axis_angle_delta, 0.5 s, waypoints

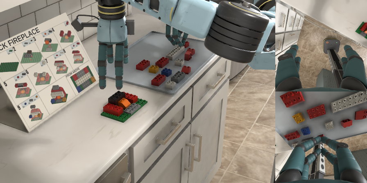R 298 -461 1038, -12 12 -99, -67 -74 -1, 0, tips 19 -6 131, 19 6 131, -19 6 132, -19 -6 132. L 452 290 1274, 0 0 -100, 0 -100 0, 112, tips 19 66 131, 19 -66 131, -19 -66 131, -19 66 131. Base. Camera 315 1206 1726, 8 -87 -48, -100 -8 -1

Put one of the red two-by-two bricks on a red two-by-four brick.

right position: -7.5 -9.6 -4.5; rotation: -0.02 0.06 1.00 9.1; thumb: 0.0 0.3 -0.1; index: 0.0 -0.4 -0.2; middle: 0.0 -0.5 -0.3; ring: 0.0 0.6 -0.3
left position: 0.0 0.0 0.0
base: 0.0 0.0 0.0
